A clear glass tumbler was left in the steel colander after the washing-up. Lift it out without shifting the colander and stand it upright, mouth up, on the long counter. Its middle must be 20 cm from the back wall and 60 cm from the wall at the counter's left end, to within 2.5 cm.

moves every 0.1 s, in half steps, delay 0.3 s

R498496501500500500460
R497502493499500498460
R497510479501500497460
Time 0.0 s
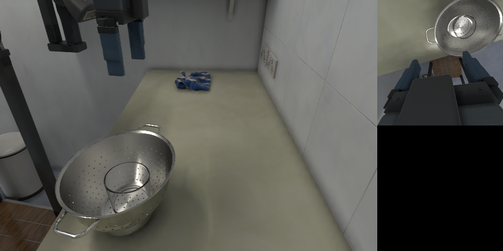C531 R471542368499600501480501402094e411495302

R495524459501500493500
R493540435502500490500
R491552416501500488460
R492558407502502486460
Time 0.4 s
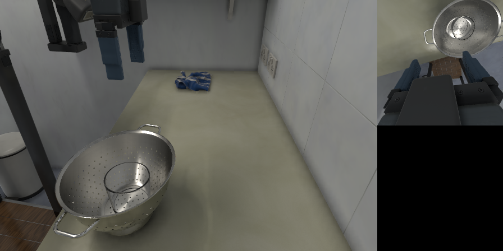C531 R470544364502600501480502402089e408499300

R492562407502502486460
R491564410502500486466
R493570420501500487500
R492572432500500489500
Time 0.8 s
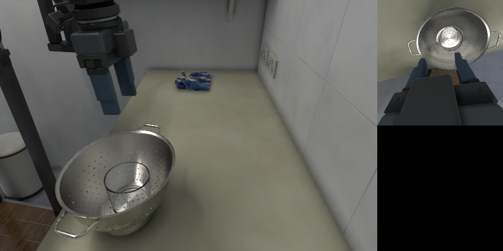C531 R469557346511599503479506402053e391513292

R494566452501500493500
R495548474
R498526490
R499508498
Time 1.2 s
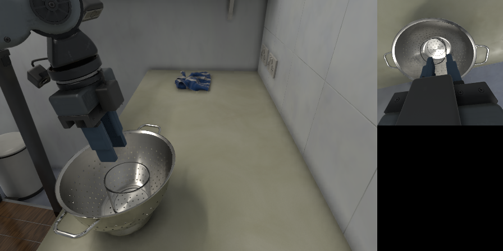C531 R468572331519598505480509402028e377528290

hold
hold
hold
hold
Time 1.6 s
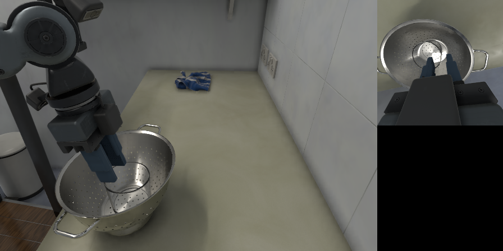C531 R468576330519598505480509402028e376530290

R497496503
R497494503
R497494503
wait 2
R499510503
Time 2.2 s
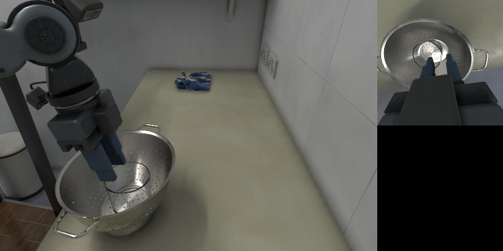C531 R468575330519598505480509402028e376530290

R501528506
R501552508
R500568509
R499578507
R499574507
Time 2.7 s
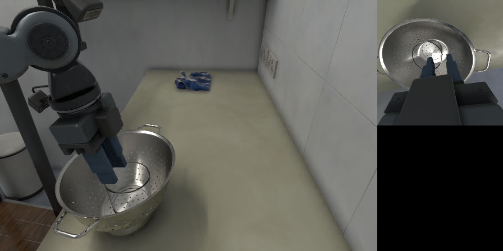C531 R468579331519598505480509402028e376533290

R499558507
R500536504498500501472
R499516503
R498506501
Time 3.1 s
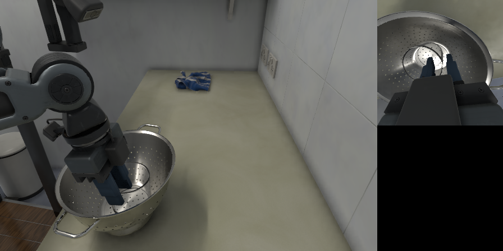C531 R468596332519598505480509402028e376542291

hold
hold
hold
hold
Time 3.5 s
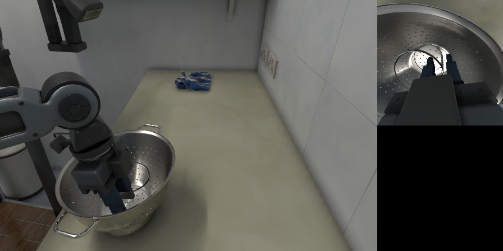C531 R468600332518598504480508402018e376544291

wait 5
R498496501
hold
hold
R498482501
R498464501
R498436501
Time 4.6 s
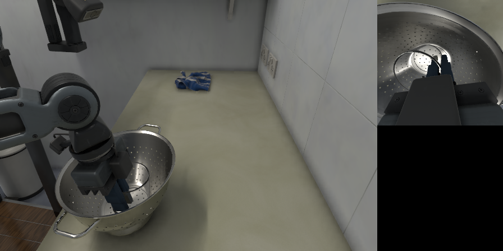C531 R468600332518598505480508402009e376544291

R500410500
R502394504e504446494
R501388506
R503392507
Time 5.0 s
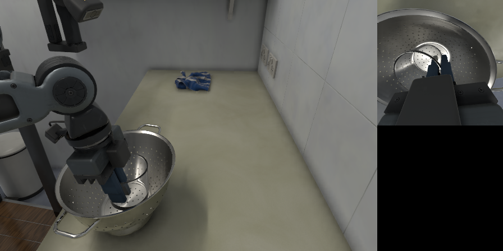C531 R468589332518598504480508402009e377536290

R506400508
R507426510
R506450513
R504474509
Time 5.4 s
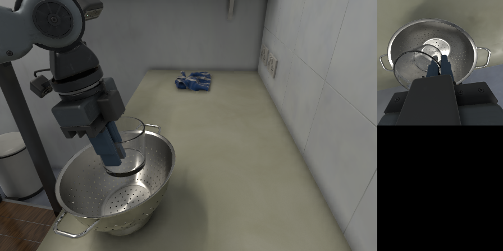C531 R469567333518598504480508402009e380524290

hold
R498496501502502499500
hold
hold
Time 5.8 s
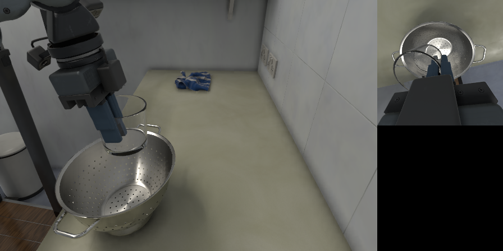C531 R470561334518598504480507402009e382519291

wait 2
R508494514
R520494530502500499500
R540494555
R555494574
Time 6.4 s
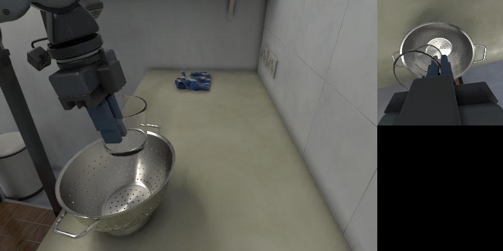C531 R470562335518598504479508402009e382520291

R565494587
R567494593
R571494595
R570494594
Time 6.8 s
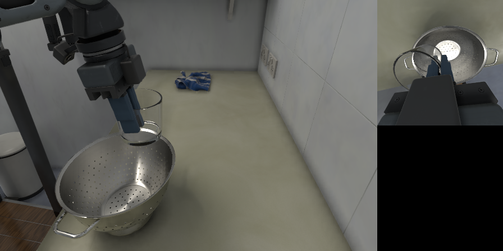C531 R479562346518598504479508403009e399517293

R570492594
R569494592
R570498594
R567502593
